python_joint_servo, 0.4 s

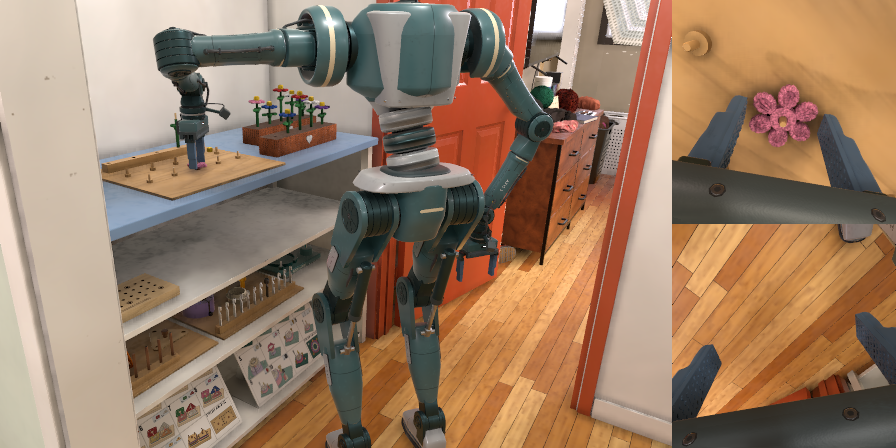R joints 1 49 -81 74 -164 27 -111, 107 -340 502, 0 0 -100, -1 100 0, 110. L joints 92 96 -112 111 -98 71 -100, 312 479 891, 0 0 -100, -90 44 0, 59. Torso joints 431. Base. Camera -1227 674 1283, 87 -35 -36, -36 -93 1
right.servo_j([0.022, 0.847, -1.422, 1.291, -2.857, 0.470, -1.934])
right.gripper.move(0.110)
left.servo_j([1.600, 1.680, -1.954, 1.938, -1.704, 1.242, -1.745])
left.gripper.move(0.059)
torso.move(0.431)
base.move(0.000, 0.000, 0.000)

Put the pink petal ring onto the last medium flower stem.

left.servo_j([1.595, 1.676, -1.958, 1.933, -1.705, 1.233, -1.745])
left.gripper.move(0.036)
